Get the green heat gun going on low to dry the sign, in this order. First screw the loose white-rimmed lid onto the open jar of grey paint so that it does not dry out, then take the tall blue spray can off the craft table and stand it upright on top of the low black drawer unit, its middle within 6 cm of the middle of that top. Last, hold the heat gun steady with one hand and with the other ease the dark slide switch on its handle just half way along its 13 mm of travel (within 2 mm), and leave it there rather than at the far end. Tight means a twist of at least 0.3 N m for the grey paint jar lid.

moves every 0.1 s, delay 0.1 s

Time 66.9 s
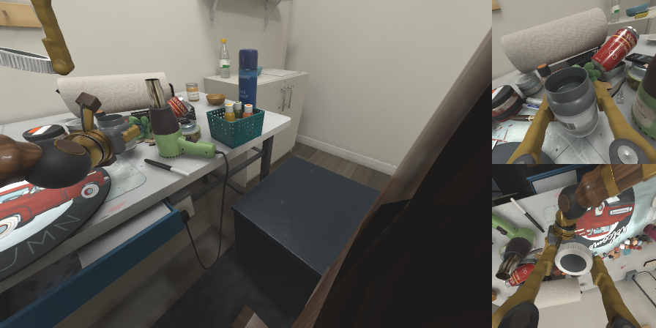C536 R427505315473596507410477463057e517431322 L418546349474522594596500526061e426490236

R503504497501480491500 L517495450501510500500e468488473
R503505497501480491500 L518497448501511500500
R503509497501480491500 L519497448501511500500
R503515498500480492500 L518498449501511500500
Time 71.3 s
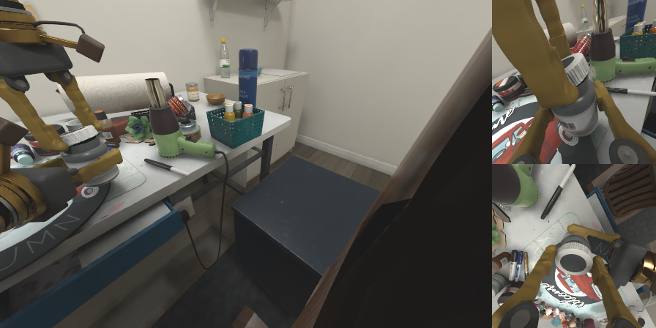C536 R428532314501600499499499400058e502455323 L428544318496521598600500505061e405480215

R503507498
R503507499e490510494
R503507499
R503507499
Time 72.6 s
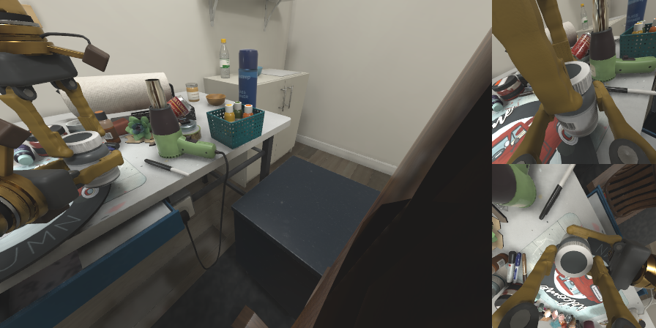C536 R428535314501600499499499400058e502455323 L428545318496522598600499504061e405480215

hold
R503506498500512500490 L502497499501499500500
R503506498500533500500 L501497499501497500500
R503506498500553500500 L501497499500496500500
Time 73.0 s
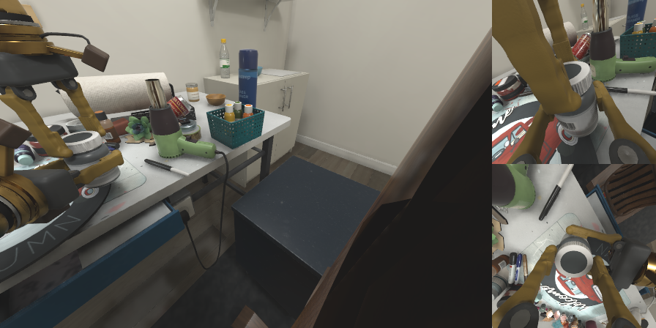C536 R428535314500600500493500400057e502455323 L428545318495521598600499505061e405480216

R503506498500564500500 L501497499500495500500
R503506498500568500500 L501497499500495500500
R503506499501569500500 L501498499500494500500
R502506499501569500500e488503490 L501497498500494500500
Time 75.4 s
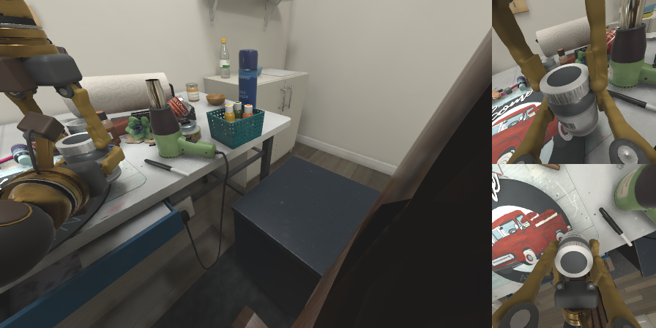C536 R428535314499600500600501499057e495438308 L427545318462522590592498540061e411485223

R504504498500569498500e490521502 L501498498500495502500
R504504498500569498500e488519499 L501499498500495501500
R504504498500569498500 L501499498500495501500
R503504498500558498500 L501499498500496501500
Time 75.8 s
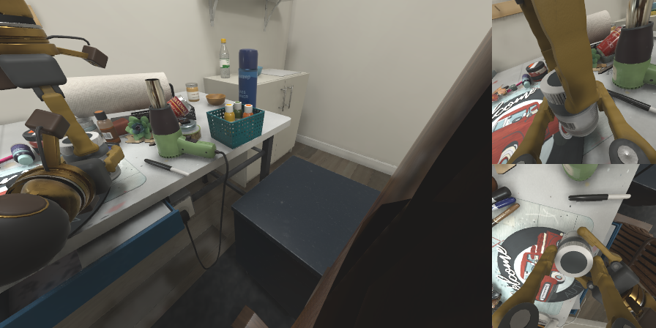C536 R428535314500600500570500429057e495438308 L427545318456522587589499545060e412485225

R503503498500537499500
hold
hold
L500499499
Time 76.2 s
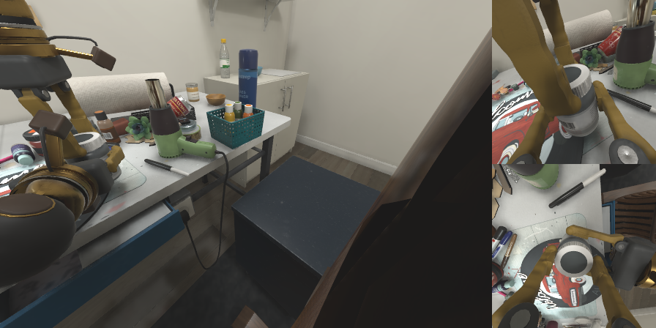C536 R428535314500600500538500407057e493437305 L427545318455522587589500546060e413486225

hold
L500499499501497500500
L499499499500493500500
L499499498500489500500
L499499498500489500500
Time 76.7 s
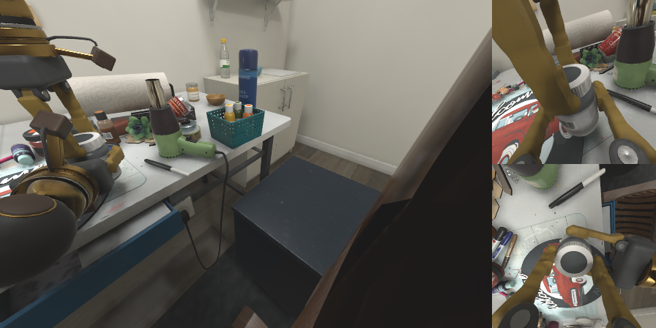C536 R428535314500600500537500407057e493437305 L427545318454521586588500547060e413486225

hold
hold
hold
hold
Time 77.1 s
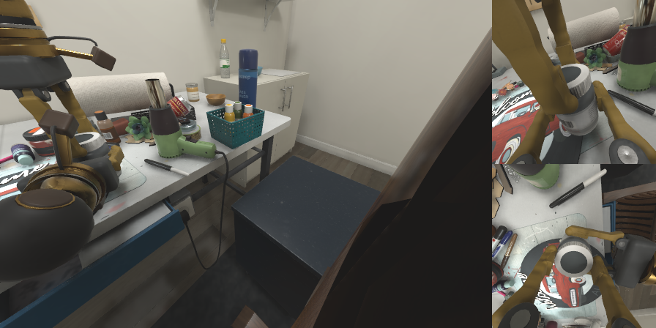C536 R428535314500600500539500408057e493437305 L427545317449521583585500552059e415487227

R503502498500505499515
R503499498
R503485498
R503467500500502500500
R510455504502497499500 L502501498500500500500
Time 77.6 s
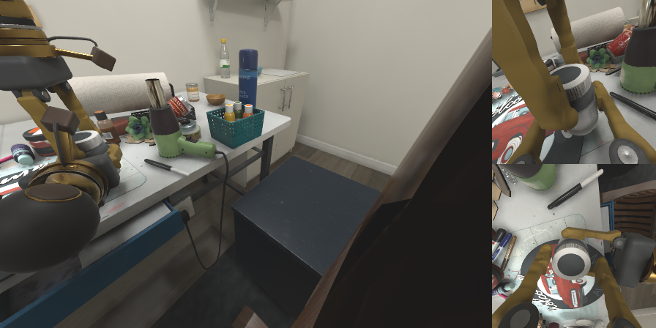C536 R428535314501600500536500407072e493437305 L426544317446521582583500555059e415488227

R520454509505492498500
R532464515508486497500
R539475519510483496500 L501500501
R544484522511480495500 L499500509500502500500
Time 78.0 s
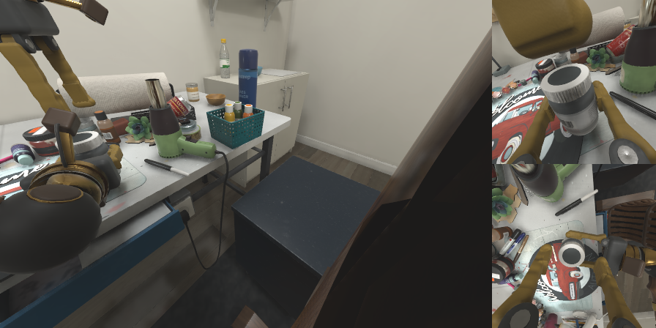C536 R433520317502600505542503409072e500426304 L426544317446521581583500555059e415488227

R545487524511480495500 L496501520500505500500e506498507
R545489524511479495500 L493501533500509500500
R545489523511479495500 L490502542500511500500
R545489523512479495500 L489501547500512500500
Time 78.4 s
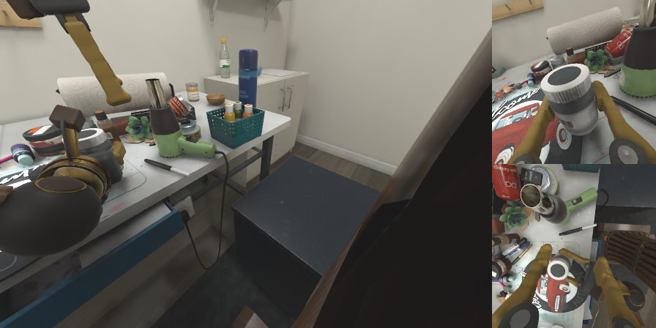C536 R448515325505598518562511422072e510417304 L425545323450521584586500552059e417487229

R544489524512480495500 L488501548500513500500
R544490525512480495500 L489501548500513500500
R543492526511480495500 L489501547500513500500
R542494527511480495500 L491503542500511500500
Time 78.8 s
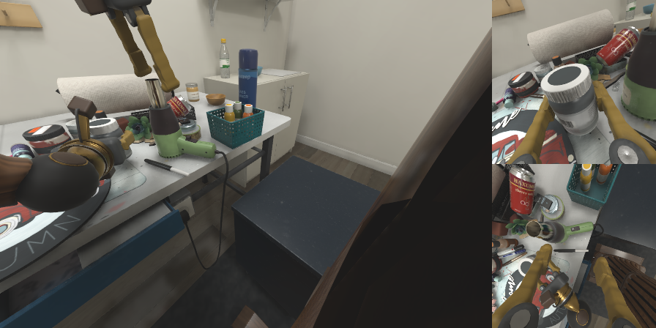C536 R462511333504595532579517441072e520410303 L420545340462521590592500539059e421488233

R541495529511480495500 L492506535500509500500
R541496531512480495500e511496502 L495510524
R540497532512480495500 L497513514
R539499534512480495500 L500511505500501500500
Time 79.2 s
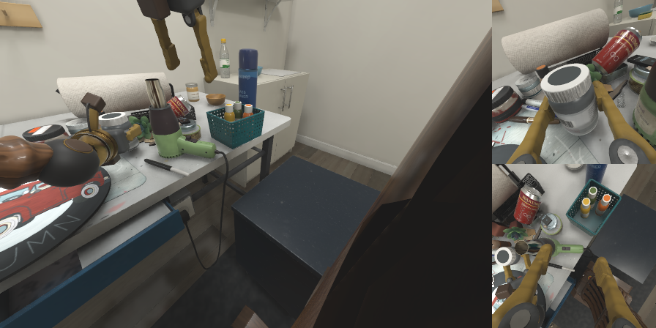C536 R475510343499590544591518464072e529405301 L417548354472520594596499529059e429494237

R538501535512480495500 L501507499
R537504537512480495500 L502503496
R537506538512479495500
R535508540511479495500
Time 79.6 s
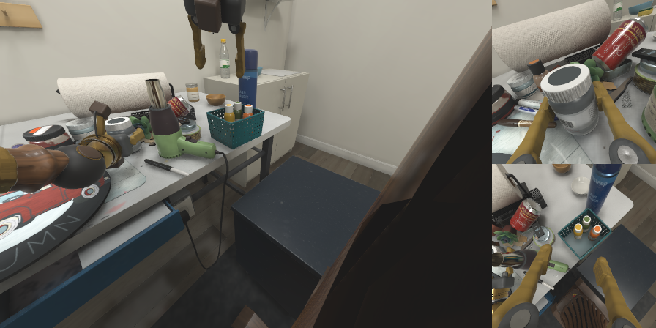C536 R487510356492583555598516489072e534403300 L416552356472521594596499528059e434499239

R535509543511479495500
R534511544512480495500
R533511544512480496500
R533511545512480496500
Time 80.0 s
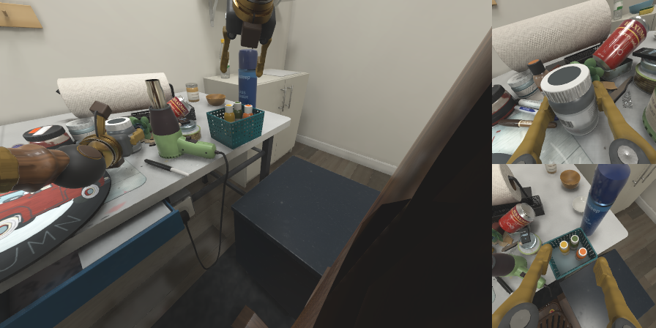C536 R498512370483576562598511514072e548407311 L416552356472521594596500529059e434499239

R532510544512480496500
R529509538510483496500
R523507529508486497500
R515504517505492498500
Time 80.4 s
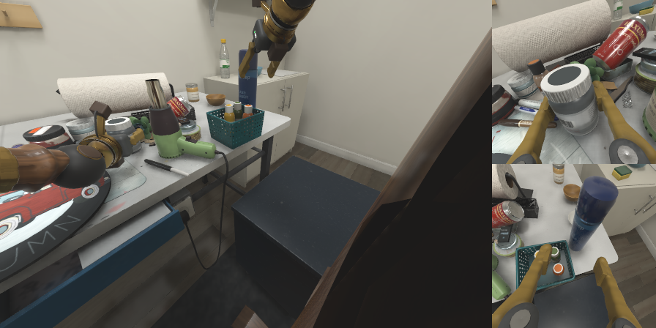C536 R508516385471569566593503537072e567418321 L416552356472521594596500529059e434499239

R508501507503496499500
hold
hold
hold
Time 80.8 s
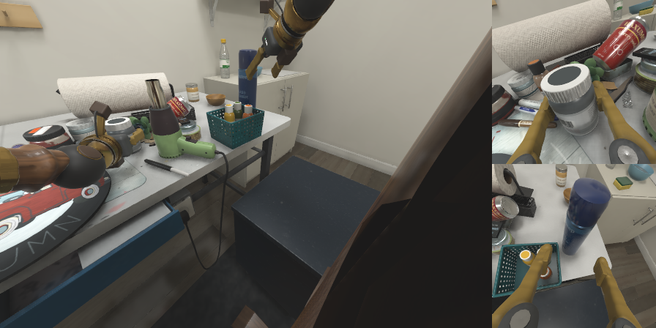C536 R512517389467567567590500544072e573422322 L416552356472521594596500528059e434499239

hold
hold
R502500500
R502499500
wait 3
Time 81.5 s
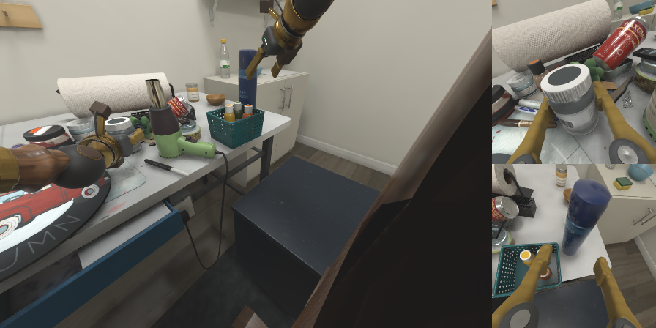C536 R512516389467567567590500544072e573421322 L416552356472521594596500528059e434499239

hold
R499503508500500500518 L504498494500500500529
R494507517 L505498492
R490510525 L507497484
R488511529 L510495474
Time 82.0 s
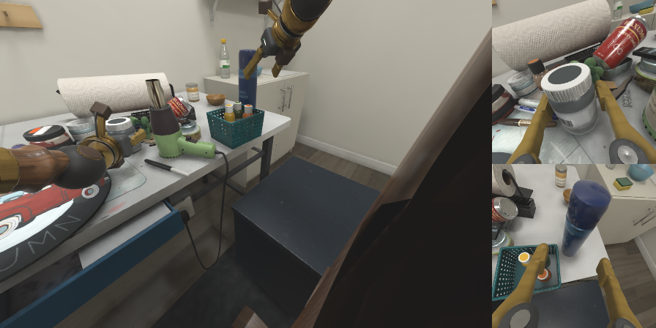C536 R511517392467567567590500544090e571422324 L416552356472521594596500529078e434499239

R487511530 L513493464
R487510531e458520520 L518491458500501500500
R487510531 L524488458499502500500
R488507528 L533484464498504499500
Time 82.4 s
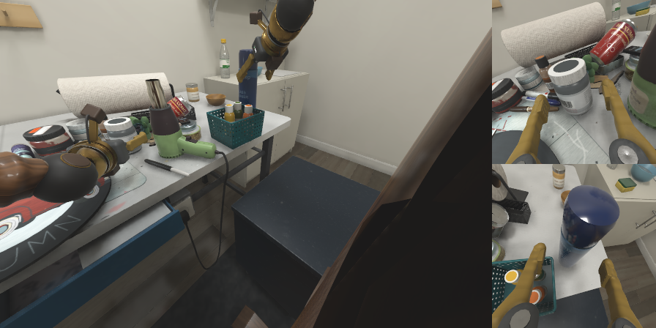C536 R506521402468567567590500544090e564427329 L419551346472521594596500529089e424493233

R490505524 L541482472497506499500
R492503519 L547480482496507499500
R495502513 L551479489496508499500
L552478492495509499500
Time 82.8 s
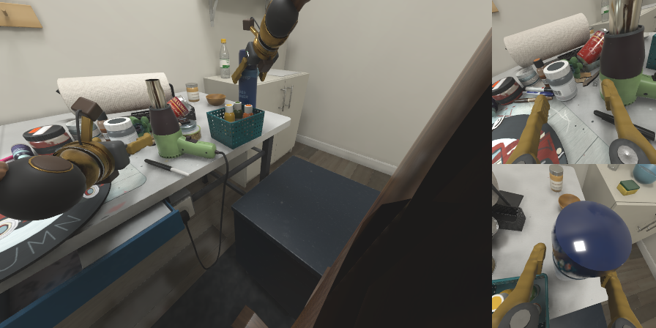C536 R501523411468567567590500544090e557431332 L431545336477525594597500523089e417485230

L550480494496508499500
L541483495496507499500
L529489496497505500500
L517494497
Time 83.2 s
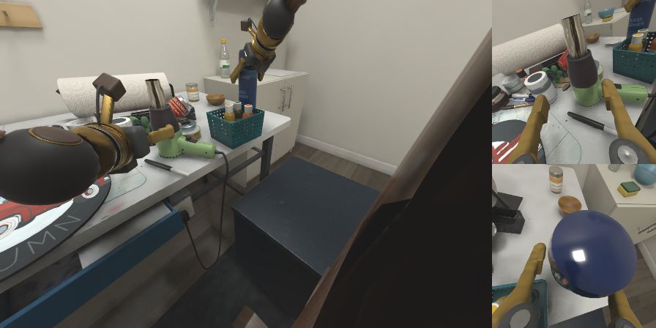C536 R500523413467567567590500544090e556432333 L447538334486530594599500515089e418478232

Le503499503
R503500499
hold
hold
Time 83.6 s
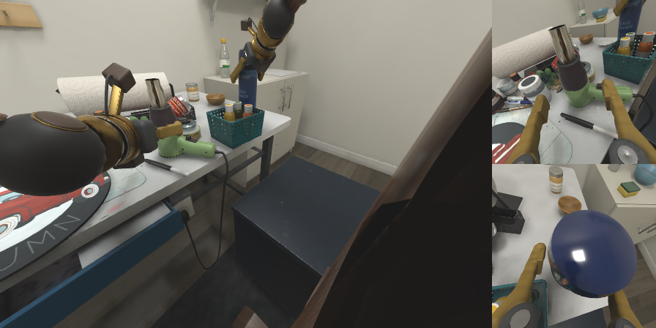C536 R500523413467567567590500544090e556432333 L451537334488531594599500512089e419475234

hold
L501500499
hold
R504500499
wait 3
R503500499500500500460
R503500499500500500460
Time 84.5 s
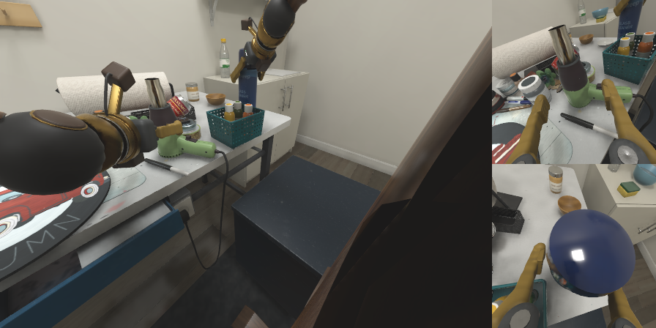C536 R501523413467567567590500544090e556432332 L451536334489531594599500512089e420474234

R503500499501500500460
R503500499501501500460
R503500499500501500490
R503500499500500500490
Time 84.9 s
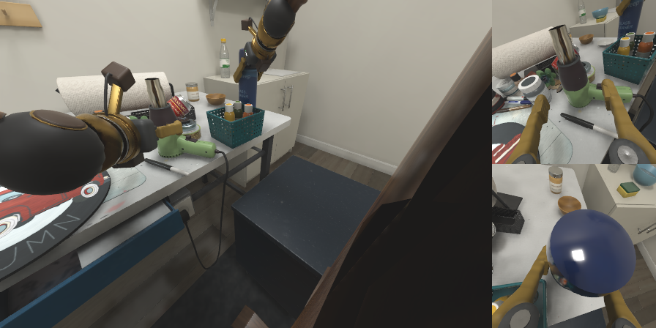C536 R501523413467566567590500544066e557432333 L451536334489531594599500512089e420474234

R503500499500500500490
hold
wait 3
R503492499
R505483497
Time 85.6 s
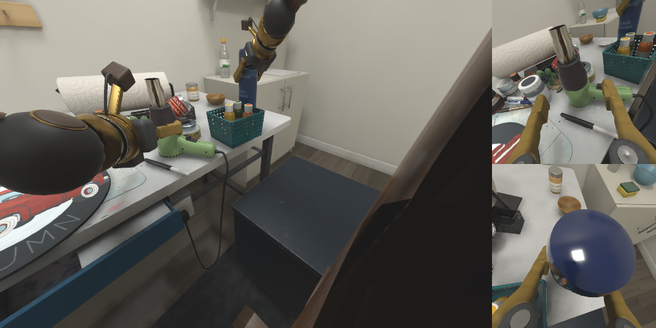C536 R501523413467566567590500544066e556432333 L451536334489531594599500512089e420474234

R513475488
R523472475
R537479462
R546488453e534484484
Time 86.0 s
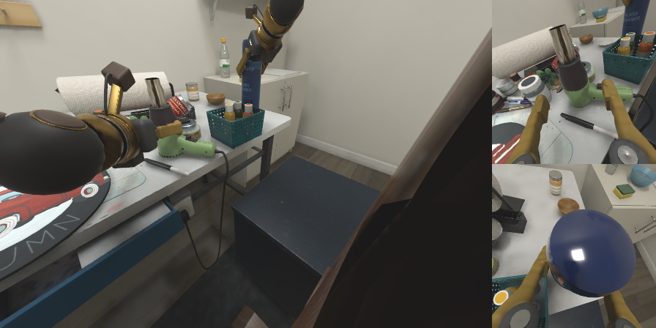C536 R505516408467567567590500544066e559427329 L451536334489531594599500512089e420474234

R551496448
R552499446
R552502445e527489479
R552504446e499479479
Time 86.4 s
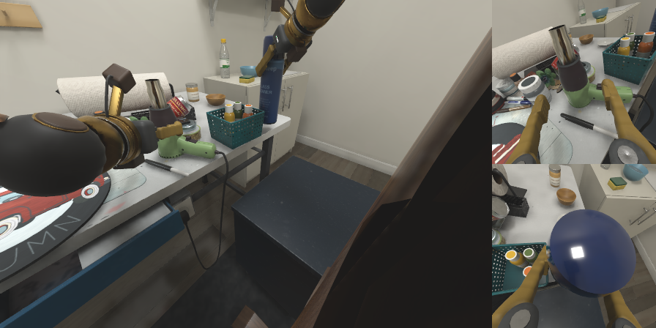C536 R520515392467566567590500544066e578422321 L451537334489531594599500512089e420475234

R551511447e481477486
R547516450e481485495
R541521456e494503506
R538532460e506521516
